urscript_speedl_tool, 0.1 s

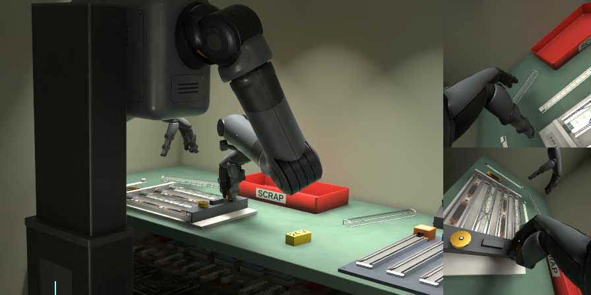R 34 410 1713, 1 100 1, -42 0 91, 16, tips 17 32 122, 25 63 124, 6 66 124, -13 41 58. L -123 344 1995, 1 100 0, -72 1 -69, 96, tips 17 13 122, 29 -106 123, 6 -107 125, -18 -107 121. Base. Camera 1331, 0 16 99, 100 -2 0

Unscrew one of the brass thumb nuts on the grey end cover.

speedl(in_tool([-0.001, -0.006, -0.001, 0.04, -0.03, -1.45]), a=5) # right
rq_move(252) # right
set_thumb([0.004, 0.036, -0.026]) # right
set_index([-0.005, -0.021, -0.015]) # right
set_middle([0.000, -0.023, -0.012]) # right
set_ring([0.000, 0.000, 0.000]) # right
speedl(in_tool([0.000, 0.000, 0.000, 0.00, 0.00, 0.00]), a=5) # left
rq_move(0) # left
set_thumb([0.000, 0.000, 0.000]) # left
set_index([0.000, 0.000, 0.000]) # left
set_middle([0.000, 0.000, 0.000]) # left
set_ring([0.000, 0.000, 0.000]) # left
set_base([0.000, 0.000, 0.00])
